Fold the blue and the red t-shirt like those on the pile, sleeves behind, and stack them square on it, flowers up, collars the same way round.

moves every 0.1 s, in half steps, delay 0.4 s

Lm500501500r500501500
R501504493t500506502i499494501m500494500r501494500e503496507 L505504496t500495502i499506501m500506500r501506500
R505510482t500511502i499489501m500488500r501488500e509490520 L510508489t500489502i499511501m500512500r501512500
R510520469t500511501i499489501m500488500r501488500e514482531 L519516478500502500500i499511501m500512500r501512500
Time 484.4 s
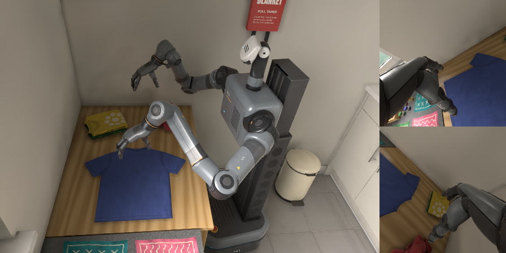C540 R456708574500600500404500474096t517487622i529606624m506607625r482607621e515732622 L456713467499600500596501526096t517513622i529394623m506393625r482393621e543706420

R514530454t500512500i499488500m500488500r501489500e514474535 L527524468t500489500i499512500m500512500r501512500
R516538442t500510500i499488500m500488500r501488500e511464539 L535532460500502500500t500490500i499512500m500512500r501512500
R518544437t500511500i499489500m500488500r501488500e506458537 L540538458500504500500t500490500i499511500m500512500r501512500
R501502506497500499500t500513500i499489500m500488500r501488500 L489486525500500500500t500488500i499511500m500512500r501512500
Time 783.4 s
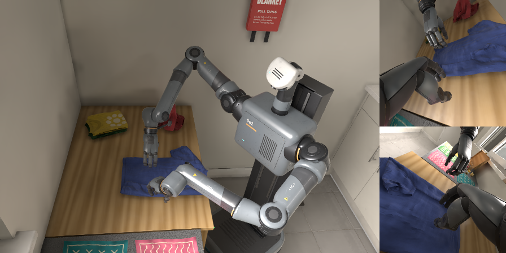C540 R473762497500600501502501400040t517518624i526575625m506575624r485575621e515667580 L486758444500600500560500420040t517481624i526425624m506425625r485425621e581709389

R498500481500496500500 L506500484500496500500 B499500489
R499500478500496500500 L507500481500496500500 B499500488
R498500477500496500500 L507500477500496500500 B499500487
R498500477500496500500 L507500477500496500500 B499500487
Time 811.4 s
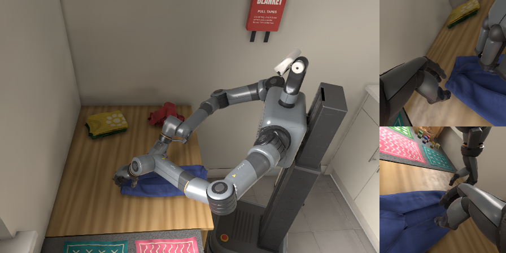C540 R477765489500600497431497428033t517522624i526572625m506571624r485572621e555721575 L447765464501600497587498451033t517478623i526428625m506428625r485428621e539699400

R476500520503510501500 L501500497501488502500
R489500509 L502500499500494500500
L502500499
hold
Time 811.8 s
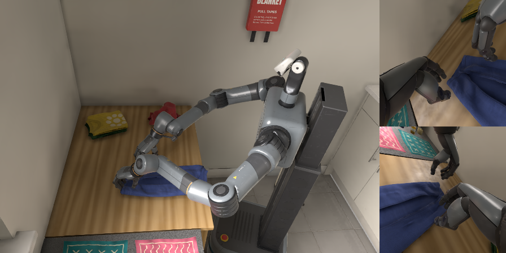C540 R465764498500600499419500441033t517522624i526572625m506571624r485572621e553718572 L447765463500600499595500470033t517478623i526428625m506428625r485428621e540700399

R500500500
hold
hold
R501500502500502500500 L499500503 B500500501
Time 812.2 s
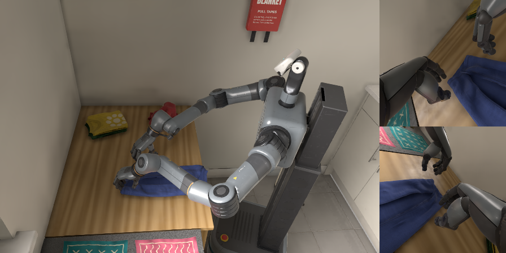C540 R461764501500600500417500444033t517522624i526572625m506571624r485572621e552717571 L447765462500600500597500475033t517478623i526428625m506428625r485428621e541700399

R500500504 L498500505 B500500503
R501500506 L499500507 B500500505
R499498507 L499500507500502500500 B499500508
R500498509500502500500 L498500510 B499500510
R500500513 L496500515500502500500 B499500512
R498500521500504500500 L495500522500504500500 B499500513
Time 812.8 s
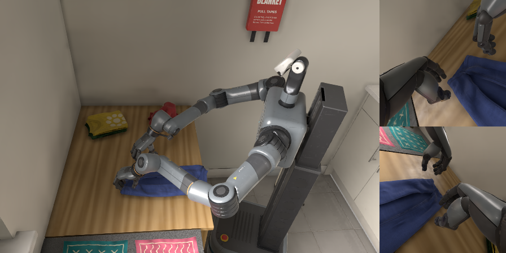C540 R461764501500600500417500445033t517522624i526572625m506571624r485572621e552717571 L447765462500600500597500475033t517478623i526428625m506428625r485428621e540701399

R496500526500504500500 L493500527500504500500 B499500515
R498500529500504500500 L491498533500506500500 B499500516
R500500533500506500500 L490500535500506500500 B499500518
R499500536500508500500 L491500537501506502500 B499500519
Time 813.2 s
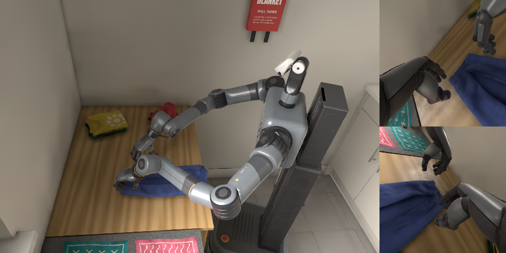C540 R461764498500600500418500443033t517522624i526572625m506571624r485572621e551718570 L448765460500600500597500477033t517478623i526428625m506428625r485428621e542702398

R499498538500506500500 L490498542501506502500 B499500520
R498500543500506500500e505498531 L488500545500508500500 B499500521
R498500545500508500500 L485500549500508500500 B499500522
R497500547500508500500 L486500550500508500500 B499500523
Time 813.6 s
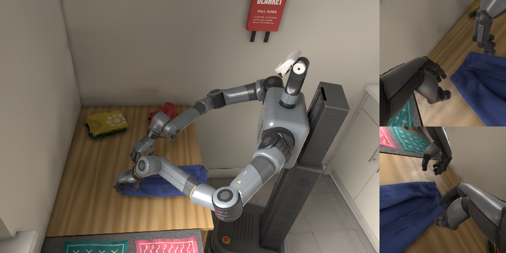C540 R461764497500600500418500443033t517522624i526572625m506571624r485572621e549719571 L448765458500600500597500478033t517478623i526428625m506428625r485428621e544704398

R496500550500508500500 L486498552500508500500 B498500524
R496500550500510500500 L486498552500508500500 B498500524
R497500552502510499500 L485498555501510502500e473504532 B498500524
R497498552502508499500 L484500558501510502500e471500533 B499500523
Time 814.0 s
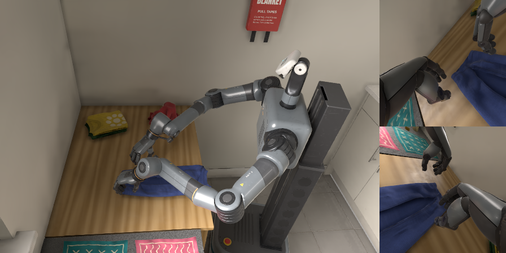C540 R461764495499600500419499442033t517522624i526572625m506571624r485572621e546719573 L449765456500600500598500478033t517478623i526428625m506428625r485428621e546707398

R496500554499508498500 L483500560500510500500e473506537 B499500523
R496502554499510498500 L483500560500508500500e473506537 B499500523
R497500552500510500500 L484500556500508500500e475506536 B498500523
R499498551500508500500 L485498553500510500500 B498500523
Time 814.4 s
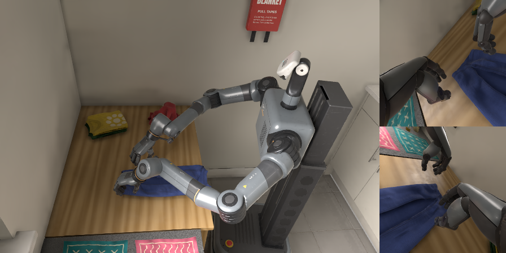C540 R461764494499600500419500442033t517522624i526572625m506571624r485572621e544720574 L449765455500600500598500479033t517478623i526428625m506428625r485428621e549709399

R498498549500508500500 L486498552501510502500 B499500521
R496500550500510500500 L487498554501508502500 B499500520
R496500550500508500500 L486502552500508500500 B499500518
R499500547500508500500 L486500550500508500500 B499500517
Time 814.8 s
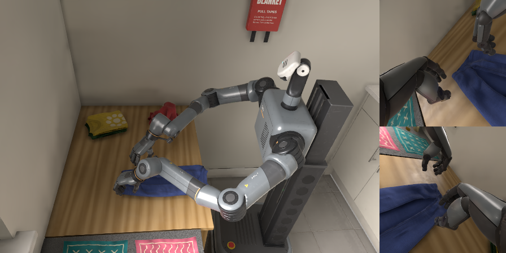C540 R461765494500600500419500442033t517522624i526572625m506571624r485572621e542721576 L449765455500600500598500479033t517478623i526428625m506428625r485428621e550710402

R499500542502508499500 L488498547500506500500 B499500516
R498500538502506499500 L490498542500506500500 B499500515
R498500534500506500500e509494524 L491500537500506500500 B499500513
R499500531500506500500 L492502535500506500500 B499500511
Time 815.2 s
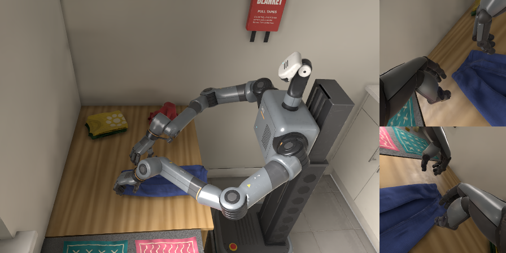C540 R461764495500600499419499442033t517522624i526572625m506571624r485572621e541721578 L449765456500600500598500478033t517478623i526428625m506428625r485428621e551711404

R500500529500504500500 L491500533501506502500 B499500508
R499500527500504500500 L493498527501504502500 B500500506
R499500522500504500500 L495498522500504500500 B500500505
R499500518 L497500517
